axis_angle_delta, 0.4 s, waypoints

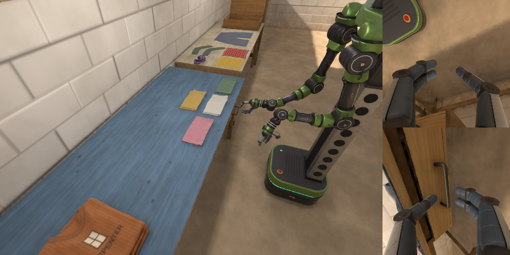R 587 -29 731, 76 -1 -65, -65 0 -76, 32, tips 0 -25 145, 12 24 146, -12 24 146. L 381 319 732, 9 0 -100, 51 86 4, 36, tips 0 28 146, 12 -26 147, -12 -26 146. Base. Camera 479 1375 1725, 29 -69 -67, -93 -37 -2

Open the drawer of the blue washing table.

right position: 4.0 0.2 -3.3; rotation: 0.53 -0.85 -0.02 0.5; gripper: 3.2; thumb: 0.0 -0.1 0.1; index: 0.0 0.0 0.0; middle: 0.0 0.0 0.0
left position: 0.0 0.0 0.0; rotation: -0.09 0.03 1.00 0.5; gripper: 3.7; thumb: 0.0 0.0 0.0; index: 0.0 -0.1 0.0; middle: 0.0 0.0 0.0
base: 0.0 0.0 0.0
